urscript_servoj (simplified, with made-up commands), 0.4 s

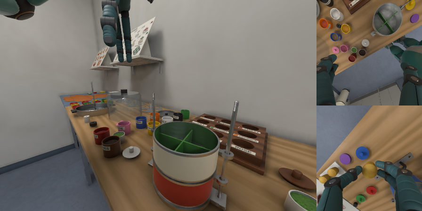R joints 59 109 -67 97 104 -77 -47, 336 -576 108, -5 -6 -100, 64 77 -7, 31, tips 0 -25 145, 12 22 146, -12 25 147. L joints 81 96 -37 127 -58 107 -66, 289 307 286, -1 1 -100, -57 -82 0, 126, tips 0 82 142, 12 -81 143, -12 -81 142. Torso joints 483. Base. Head 46 14. Camera 173 67 229, 68 70 -25, 72 -70 0
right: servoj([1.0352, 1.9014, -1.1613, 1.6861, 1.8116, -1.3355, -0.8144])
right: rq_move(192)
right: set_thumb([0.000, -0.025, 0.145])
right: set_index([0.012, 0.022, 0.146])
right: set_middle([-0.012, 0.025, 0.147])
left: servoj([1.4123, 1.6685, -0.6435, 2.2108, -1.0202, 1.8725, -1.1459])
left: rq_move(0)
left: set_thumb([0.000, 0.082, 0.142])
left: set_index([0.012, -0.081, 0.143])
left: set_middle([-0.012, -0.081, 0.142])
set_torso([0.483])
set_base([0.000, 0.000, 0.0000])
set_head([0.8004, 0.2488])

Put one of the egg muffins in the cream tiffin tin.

right: servoj([1.0954, 1.8792, -1.0594, 1.9533, 1.7890, -1.4277, -0.5367])
right: rq_move(201)
right: set_thumb([0.000, -0.023, 0.144])
right: set_middle([-0.012, 0.021, 0.146])
left: set_thumb([0.000, 0.083, 0.142])
left: set_middle([-0.012, -0.081, 0.143])
set_base([0.000, 0.000, -0.0001])
set_head([0.7984, 0.2492])
